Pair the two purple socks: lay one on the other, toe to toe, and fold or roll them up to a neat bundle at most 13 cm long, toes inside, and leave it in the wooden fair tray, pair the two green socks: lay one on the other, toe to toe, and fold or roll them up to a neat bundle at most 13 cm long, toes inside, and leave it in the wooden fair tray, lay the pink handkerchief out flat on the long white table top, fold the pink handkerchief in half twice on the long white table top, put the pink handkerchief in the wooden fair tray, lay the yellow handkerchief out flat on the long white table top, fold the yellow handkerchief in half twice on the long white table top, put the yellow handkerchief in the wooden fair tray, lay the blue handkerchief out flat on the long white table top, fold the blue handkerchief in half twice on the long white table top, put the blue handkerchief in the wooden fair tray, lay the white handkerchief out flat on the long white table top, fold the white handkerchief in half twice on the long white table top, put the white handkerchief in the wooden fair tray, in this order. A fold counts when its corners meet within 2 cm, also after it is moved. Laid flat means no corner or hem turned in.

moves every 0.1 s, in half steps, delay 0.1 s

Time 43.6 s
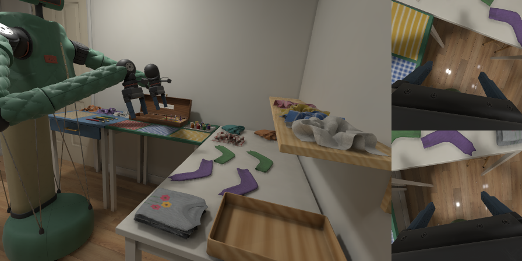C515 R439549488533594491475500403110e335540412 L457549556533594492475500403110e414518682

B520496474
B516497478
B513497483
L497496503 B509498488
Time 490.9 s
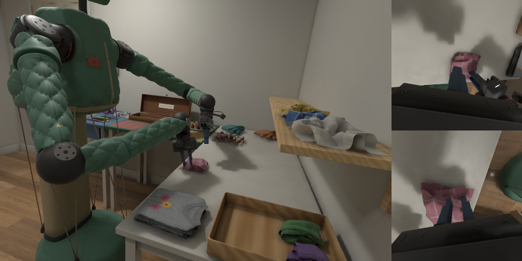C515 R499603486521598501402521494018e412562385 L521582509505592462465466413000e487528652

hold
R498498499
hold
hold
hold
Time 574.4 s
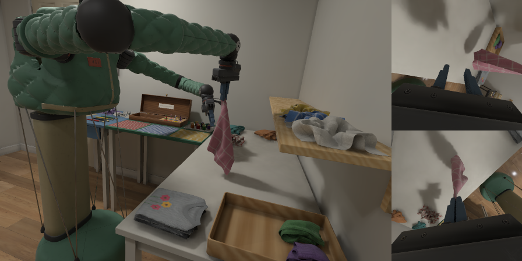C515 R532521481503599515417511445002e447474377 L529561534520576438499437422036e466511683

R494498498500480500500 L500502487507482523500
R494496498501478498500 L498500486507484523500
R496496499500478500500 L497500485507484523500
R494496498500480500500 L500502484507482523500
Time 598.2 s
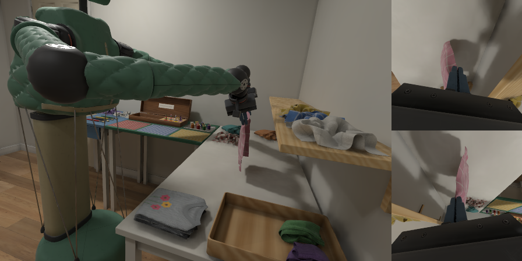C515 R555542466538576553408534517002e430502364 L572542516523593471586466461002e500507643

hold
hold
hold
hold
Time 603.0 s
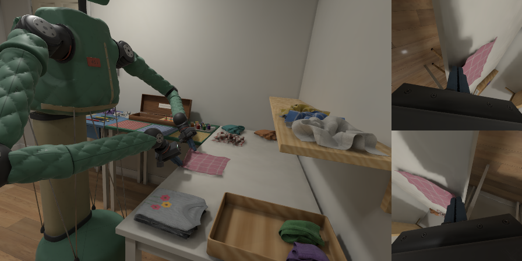C515 R488603488554570547418556512002e379560365 L505604538547570447559430459002e448534685

Re491512508 Le493508499
L500500500
L500498500
hold
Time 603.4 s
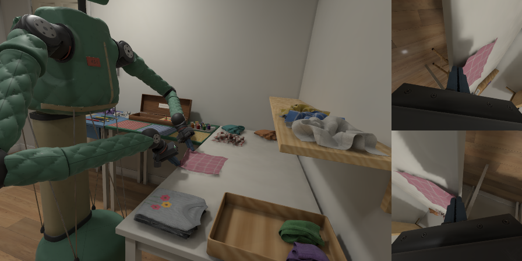C515 R488604489554570547418556512002e377561366 L505604538547571447559430459002e447535685

L496496499500500500500
hold
hold
hold
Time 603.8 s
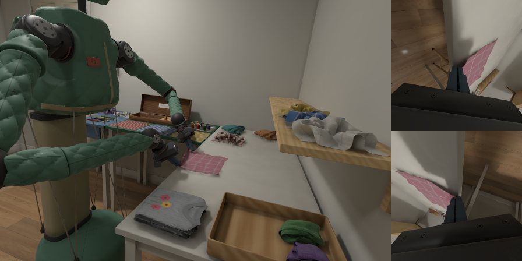C515 R487604489554570547418556512002e377561366 L504604538547571447559430459002e447535686

R498498499501502498510
R498496499501502498514
hold
R497494497500500500510
R485494496497500500500
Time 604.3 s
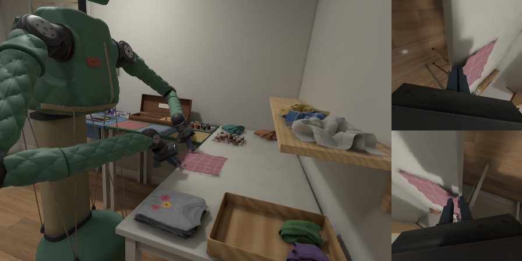C515 R487604489555569547418556513020e377562366 L504604538547571447559430459002e447535686

R473490491494500501504
R465486490494500501500e491488485
R468484489494498501500
R478482492489490501500
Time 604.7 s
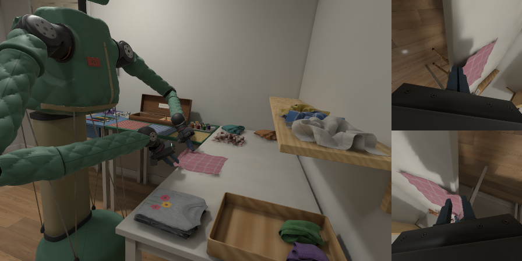C515 R482602487554571544418556511024e374560363 L504604538547571447559430459002e447535686

R490484497482484503503
R497482500479480506500
R496482502479480506500
R497482500479480506500
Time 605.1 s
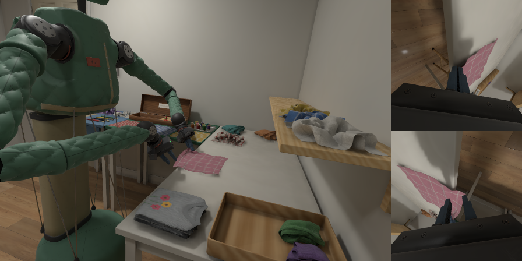C515 R481599486547578541416554495027e382554362 L504604538547571447559430459002e447535686

R497480500479480506503e558466498
R497480500479480506500e558466501
R496478502481480505500e555470506
R497480503481482505500e553474507
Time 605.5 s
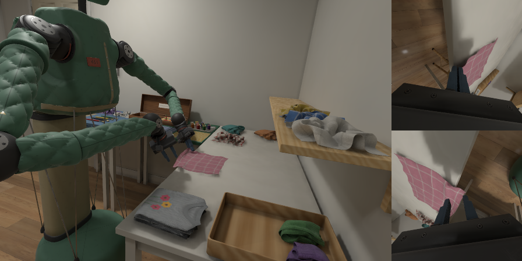C515 R480595487538586535416548475030e393548361 L504604538547571447559430459002e447535686

R499478502478480505503
R499480502478480505500
R500480503479480506500
R499482502479480506500
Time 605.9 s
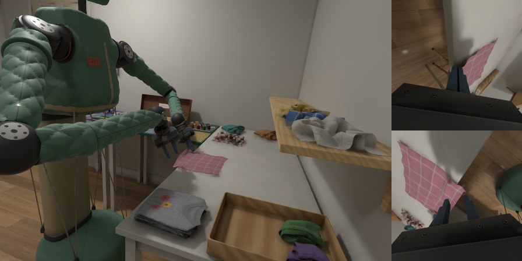C515 R480592487532591527419541458033e401544363 L504604538547571447559430459002e447535686

R499482502481480505500
R500484503482478503500
R502486504485472503503
R503484505486470502500e542468511
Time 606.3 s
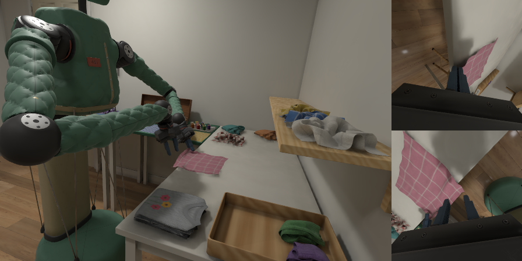C515 R481588488524595517427530439033e413537366 L504604538547571447559430459002e447535686

R505484504486470502504
R503486505486472502500
R505488507487472503500
R506486505486470502500
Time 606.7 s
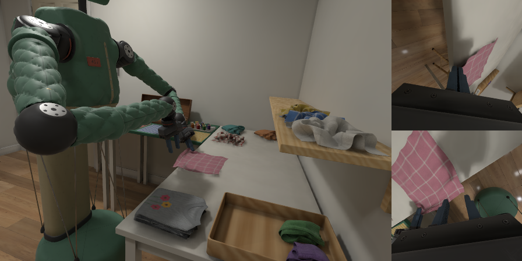C515 R482586489520597512441522422037e421531368 L504604538547571447559430459002e447535686

R508486506486470502500
R509486508486470502500
R509488508487472503503
R509488508486470502500e541470520
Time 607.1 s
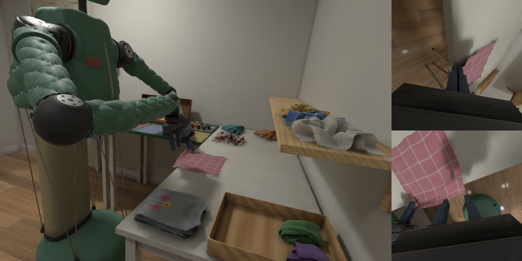C515 R484584491516598507457514411037e426527371 L504604538547571447559430459002e447535686

R509488508486470502500e541470520
R511488509487470500500e538474523
R511490509489474501500e534478522
R505494504492482501500
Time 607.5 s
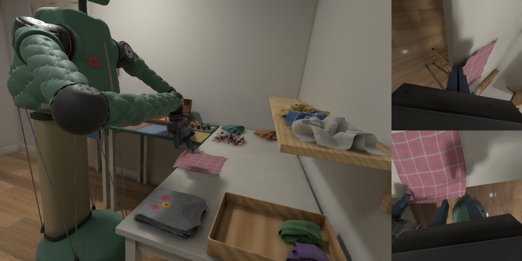C515 R487582493515599500480503402040e436520376 L504604538547571447559430459002e447535686

hold
R498496499500500500500
hold
R497498500500498500503 L498496499500500500505
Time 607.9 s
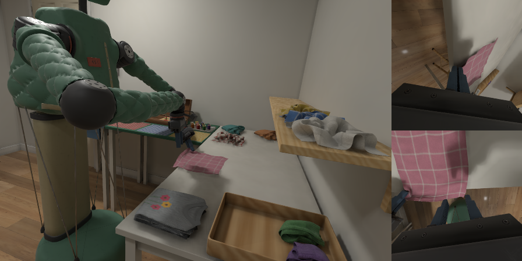C515 R488582493514599498485500401040e437519376 L504604538547571447559430459002e447535686

R493500499494490501500 Le498508496
R491504498486480502500 L497498500500500500507
R488506498482474501500 Le491516495
R488508498482472501503 L498496499500500500503e491520495
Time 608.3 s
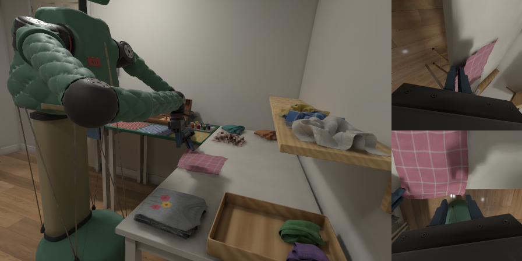C515 R487582493514599495492496400043e439518378 L504604538546571447559431459008e446536686

R488506498483474502500 Le491520495
R487506497482474503500 L498496499501500498504
R487508497482474503500 Le491516495
R488508498483474502504 L497496500500500500504e488518496
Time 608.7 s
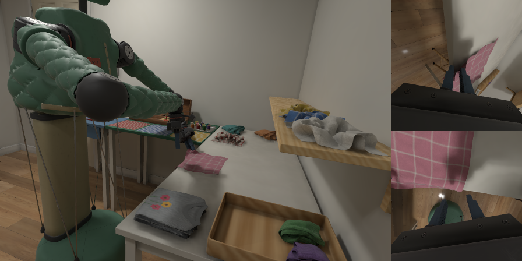C515 R485585493514598483514481403046e445513383 L504604538546571447559431459015e443539685

R488510498483474502500 Le488518496
R486510499482474501500 L496496499500500500504
R487510500483474496500 L494496501498500499500e488512498
R488512498482476493504 L490496502496502499504e482510503
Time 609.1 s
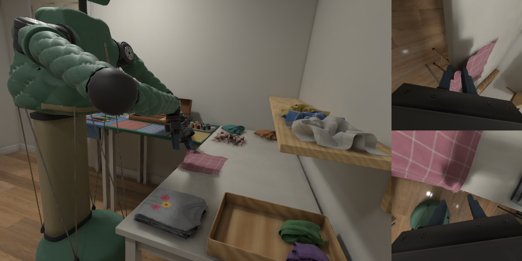C515 R483587493518595474532469410050e450510387 L504604538546571447559431459023e440542686

R486512499480476489500 L486496504493502499500e479506506
R484512500480476489500 L485494506493502499505e480502509
R484512500480474489500 L482494509494502501500e478500511
R484514500482476491503 L478494511494504501504e477498512
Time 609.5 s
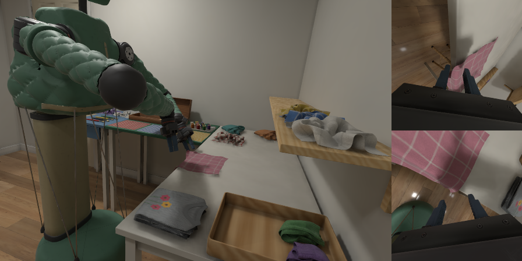C515 R480590493530589465545455423054e454507392 L502604540545568443559429462032e435542688

R486516499483476489500 L478494511494504501500e477496512
R487516500483476489500 L478494511493502499504e477496512
R488516498480476489500 L480494509493502499500e478496511
R488518498482476491503 L480496509494502501505e480498509
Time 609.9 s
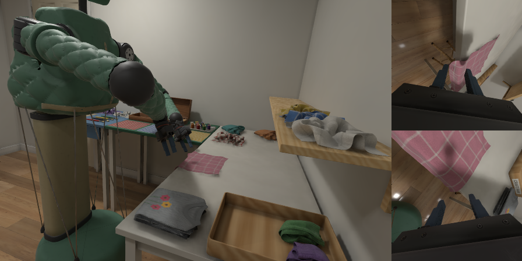C515 R478594493541582461552444436057e457506396 L498603542544566439558427463040e430541691

R493518499482476491500 L485496506494502501500e482502506
R495522496483476489500 L487498503493502499505e482506503
R498526496486476486500 L491504498491500495500e473520499
R499532494490476484500 L494510498491498492505e457538493
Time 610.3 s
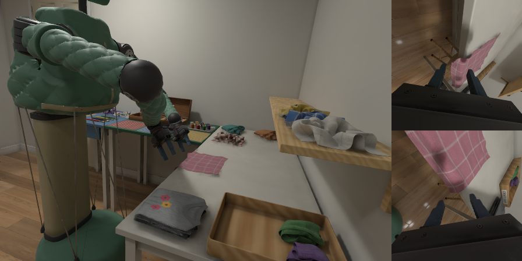C515 R477599493556572459558431456060e462504404 L495603544543563435558425466050e423542693

R499538494490474484500 L494520495489496491500e439558484
R499540494490474484500 L494524495489494491505e429566476
R500532497491476482500e526482547 L495522493489494491500e432564473
R501524498493478484500e549442586 L499518494491494492500e439556474
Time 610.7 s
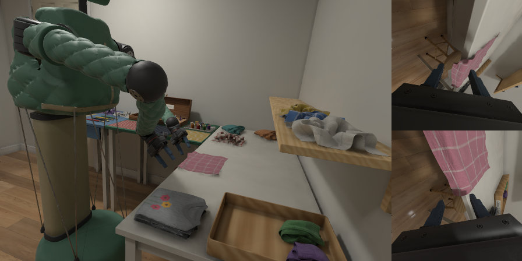C515 R477607492571562466555421473060e466504411 L494607543549555432554420474060e409555689

R511512496495484491500e542438575 L508510493494496495500e466542475
R521504494e519462531 L518504494e495526481
R530500485e501482496 L530502488e515524479
R538498482e499482489 L539498483e521526474
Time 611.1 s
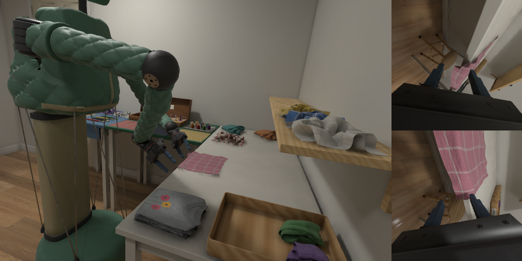C515 R480610491578556471553417480060e471495420 L496610542551551431552417478060e404560686

R528498487 L528496487e519518479
Le513506493
hold
L497496500
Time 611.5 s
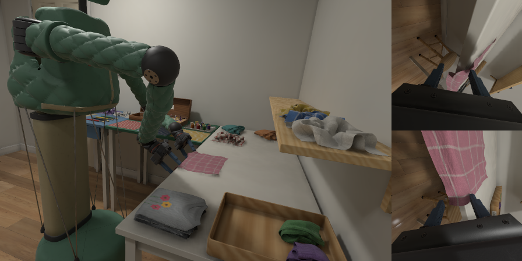C515 R486610489577557471553418480060e471492419 L502610540551551431552418478060e406564682

hold
hold
R500500497 L498498496
R500500497 L498500496
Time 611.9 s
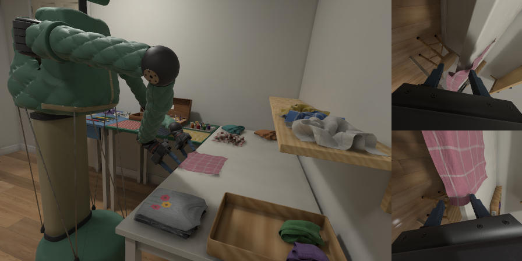C515 R485610489577557471553418480060e471493419 L502610540552551431552418478060e406564682

hold
R498498499 L498498499
hold
hold
R509500495 L503492497500500497500
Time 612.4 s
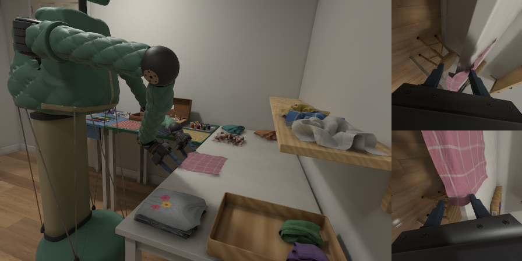C515 R486610489577557471553418480060e471493419 L502611539552551431552418478060e406565682

R520502491e502492501 L508488496e505508491
R520500491500500497500e503490505 L508488496e502510488
R515498494e503492505 L504490498e500510490
R505494497 L498490499e496510492
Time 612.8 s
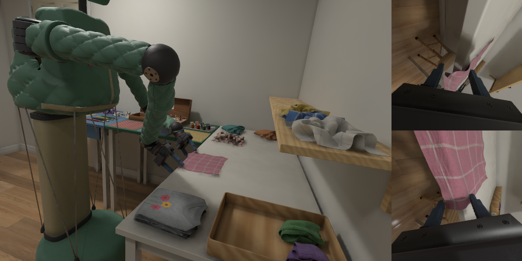C515 R490611487578556471552417480060e471491419 L504609539552550431551417478060e405567680

R501490498 L498488499500500500496e495512491
R498486499 L498488499e493510492
R497486500500500500496 L496490499500500500492e493510492
R493486502 L492492501e489510494
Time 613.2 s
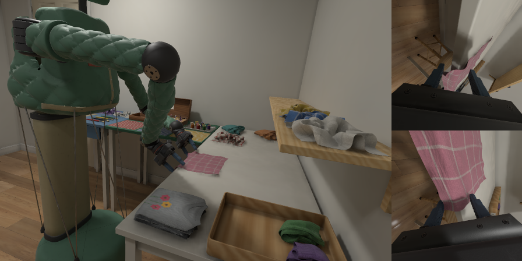C515 R490609487578556471552417480060e471490419 L504607539552550431551417478052e403568679

R487488503500500500495 L490492502500500500494e487510494
R485488503 L489492501e485510493
R482490503500500500491 L487492503498500499494e483510492
R482490503 L487492503e484510495
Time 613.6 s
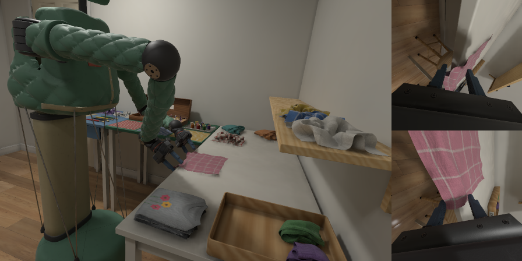C515 R488607488578556471552417480043e471489419 L503606539552550431551417478040e398570678

R483490505500500500491 L487492503500500500493e485508493
R487490503 L490490502e493504497
R487492503 L489492501e497500500
R492494501 Le504500501
